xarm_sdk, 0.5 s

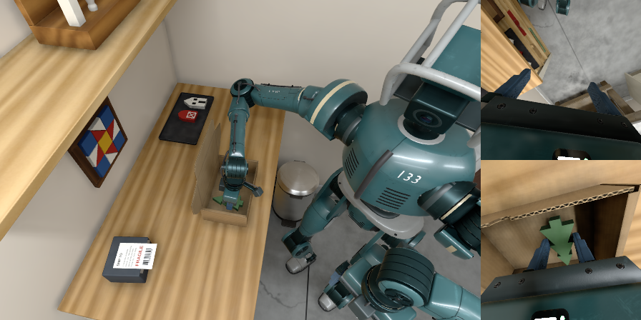R 369 -295 34, 6 -9 -99, 72 69 -2, 45. L 376 179 308, 0 0 -100, 0 100 0, 110. Base. Camera 629 146 934, -34 -50 -79, -82 57 0
right.set_servo_cartesian([369.2, -295.1, 33.5, -179.0, 6.0, 134.0])
right.set_gripper_position(345)
left.set_servo_cartesian([376.1, 179.1, 308.1, -180.0, 0.1, -180.0])
left.set_gripper_position(850)
base.move(0.0, 0.0, 0.0)

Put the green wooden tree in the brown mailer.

right.set_servo_cartesian([368.9, -295.1, 26.8, -179.1, 6.0, 134.0])
right.set_gripper_position(469)
left.set_servo_cartesian([376.0, 179.0, 308.5, -180.0, 0.1, -180.0])
base.move(-0.2, 0.0, 0.0)
